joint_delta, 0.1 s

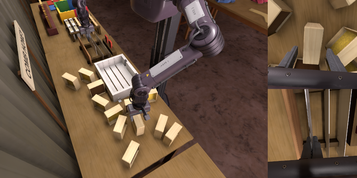R joints 73 81 -115 102 -50 -10 24, 332 -427 159, 0 0 -100, -99 11 0, 1. L joints 78 61 -121 89 -49 -5 9, 419 380 137, 1 0 -100, 95 -31 1, 65. Torso joints 932. Base. Camera 683 703 908, -37 -51 -78, -82 58 1

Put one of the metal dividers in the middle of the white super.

R512497525576447465571499 L500499500498500501500500 B500500500
